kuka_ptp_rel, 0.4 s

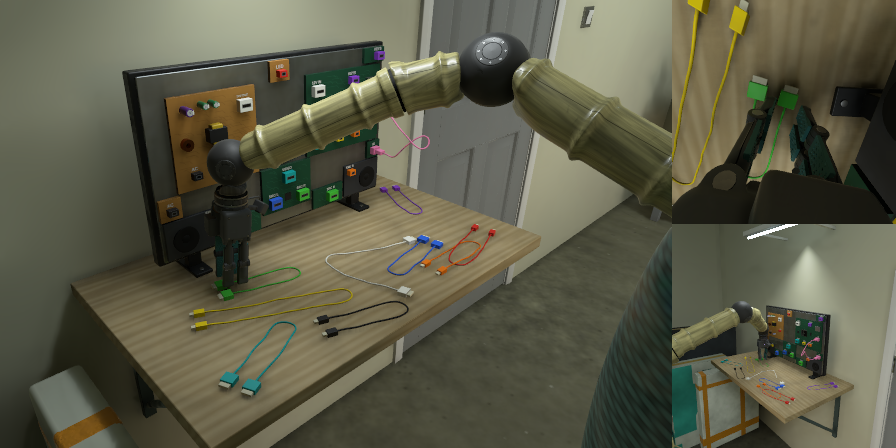R joints 114 -5 48 66 -44 -61 -32, 852 205 29, 2 7 -100, 99 -13 1, 31. Torso joints 551. Camera 14 575 589, 71 -54 -45, -60 -80 1

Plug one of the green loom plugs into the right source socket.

PTP_REL {A1 -0.93, A2 0.09, A3 0.37, A4 -0.07, A5 -1.08, A6 0.24, A7 0.48}
SET_torso({t1 -1.1})
